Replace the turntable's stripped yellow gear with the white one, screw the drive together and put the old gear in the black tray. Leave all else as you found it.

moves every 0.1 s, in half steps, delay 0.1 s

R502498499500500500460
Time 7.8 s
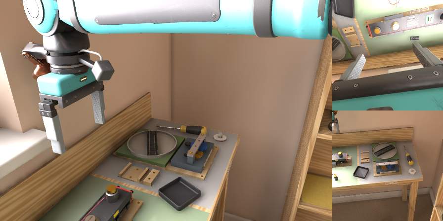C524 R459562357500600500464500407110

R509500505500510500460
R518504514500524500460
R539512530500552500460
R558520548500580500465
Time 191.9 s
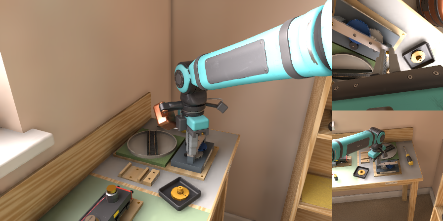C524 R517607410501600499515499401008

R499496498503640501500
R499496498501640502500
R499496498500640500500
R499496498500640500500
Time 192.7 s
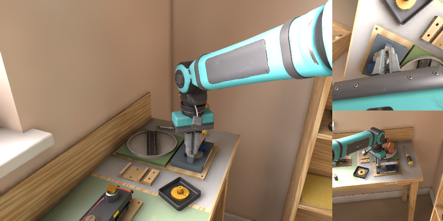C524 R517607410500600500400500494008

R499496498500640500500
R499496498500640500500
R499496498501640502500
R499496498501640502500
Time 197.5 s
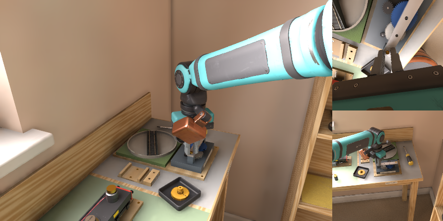C524 R517607410500600500596500527015

R501496497500548500500
R501496497500586500500
R501498497500614500500
R501498497500632500500
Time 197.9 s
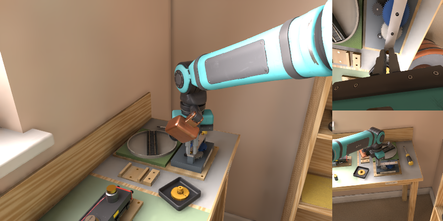C524 R517607410500600500599500486008

R501498497500638500500
R501498497500640500500
R501498497501640502500
R501498497501640502500
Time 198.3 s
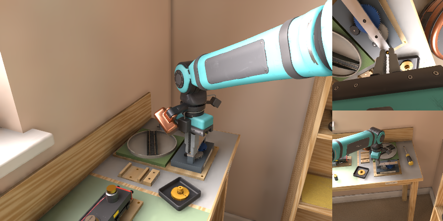C524 R517607410500600499557499418008

R501496497500640500500
R501496497500640500500
R501496497502640499500
R501496497502640499500
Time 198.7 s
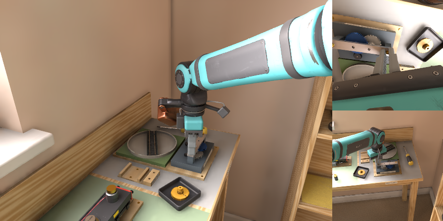C524 R517607410500600500478499402008

R501496497500640500500
R501498497500640500500
R499498498500640500500
R499498498500640500500
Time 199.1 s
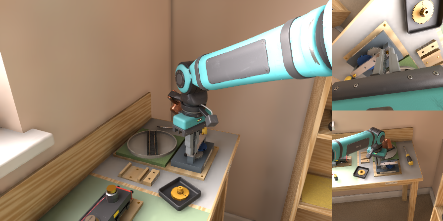C524 R517607410500600500414500450008

R501498497500636500500
R501498497500618500500
R501498497500592500510
R501498497500556500508
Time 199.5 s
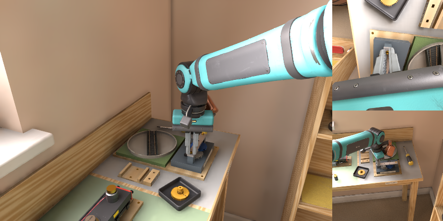C524 R517607410499600500402499519008

hold
hold
hold
hold
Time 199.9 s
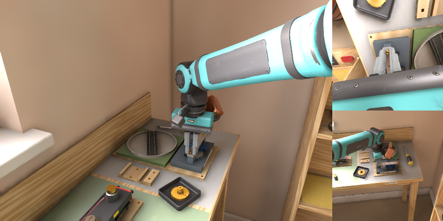C524 R517607410499600500405499530016

hold
R502496499
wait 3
R499494498500484500500
R499488498500466500500
R501482497500434500500
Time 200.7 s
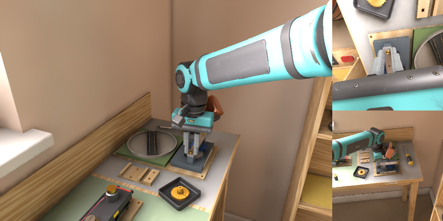C524 R517607410500600500403500526016

R502474499500408500500
R505474506500386500500
R510478515500374500500
R516486528502370499500
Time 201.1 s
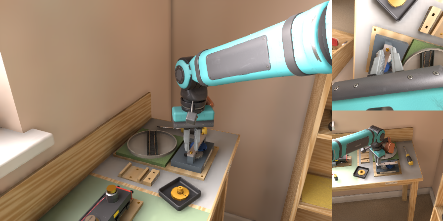C524 R517603411500600500404500472016

R518490538502368499500
R521494543500368500500
R521496545500368500500
R522496547500368500500
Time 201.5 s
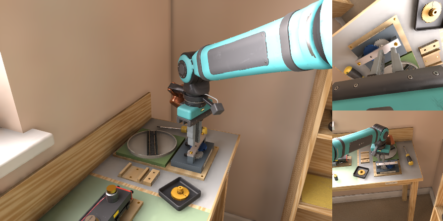C524 R520602417500600500451500413016

R522496547500368500500
R521496545500366500500
R522496547500366500500
R522496547500368500500
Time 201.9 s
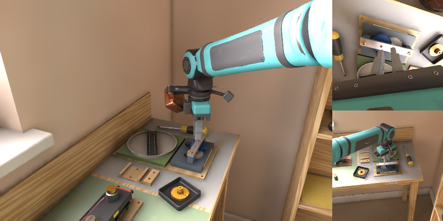C524 R524602426500600500527500404016

R522496547500368500500
R521498543500368500500
R519504540500368500500
R513508527500378500500
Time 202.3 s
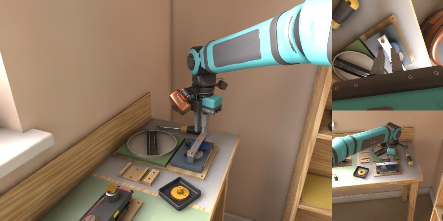C524 R527602434500600500587500451016

R510514515500394500500
R505518506500424500500
R504516503502452499500
R502512499
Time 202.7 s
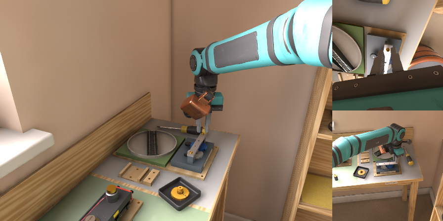C524 R529605437500600500600500507016

R501506497500492500500
R501502497500498500500
hold
hold
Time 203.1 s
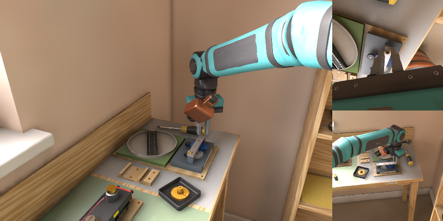C524 R529606437500600500599500514016

hold
R501496497500500500484
hold
hold
hold
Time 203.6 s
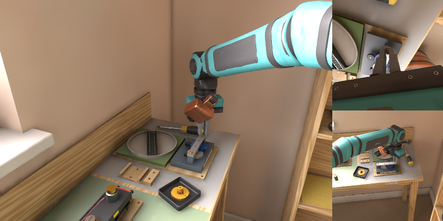C524 R529606437500600500599500514008

R501498497501504502500
R501498497501528502500
R501498497500558500500
R501498497500592500500
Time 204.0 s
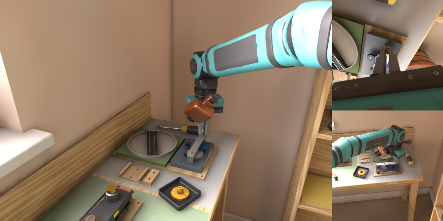C524 R529606437500600500600500505008

R501498497500616500500
R501498497500632500500
R501498497500638500500
R501498497501640502500
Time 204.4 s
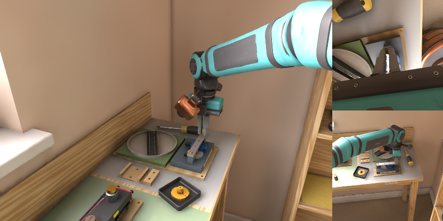C524 R529606437500600500581500442008

R501498497501640502500
R499498498501640502500
R499498498500640500500
R499498498500640500500
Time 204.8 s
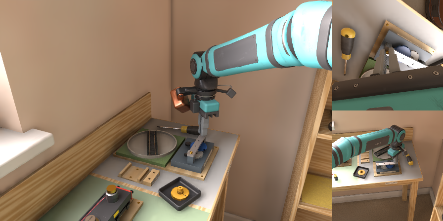C524 R529606437500600500512500401008

R499498498500642500500
R499498498501642502500
R499498498502640499500
R500498500502640499500
